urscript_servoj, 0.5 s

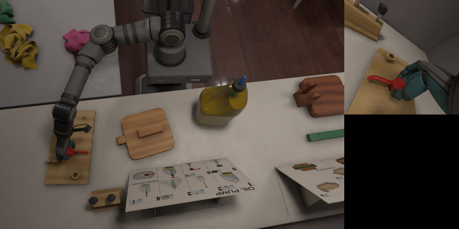R joints 91 96 88 74 -103 51 13, 472 -420 54, 0 1 -100, 89 -46 -1, 29, tips 13 17 104, 18 58 105, 3 60 105. Torso joints 510. Base. Camera 685 -77 1020, -35 8 -93, 6 100 6
servoj([1.5945, 1.6771, 1.5432, 1.2892, -1.7975, 0.8893, 0.2336])
rq_move(162)
set_thumb([0.013, 0.017, 0.104])
set_index([0.018, 0.058, 0.105])
set_middle([0.003, 0.060, 0.105])
set_torso([0.510])
set_base([0.000, 0.000, 0.0000])

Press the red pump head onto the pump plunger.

servoj([1.5984, 1.6083, 1.6190, 1.3145, -1.7536, 0.9837, 0.2375])
rq_move(212)
set_thumb([0.015, 0.036, 0.099])
set_index([0.017, 0.046, 0.101])
set_middle([0.004, 0.053, 0.103])
set_torso([0.509])
set_base([0.000, 0.000, 0.0003])
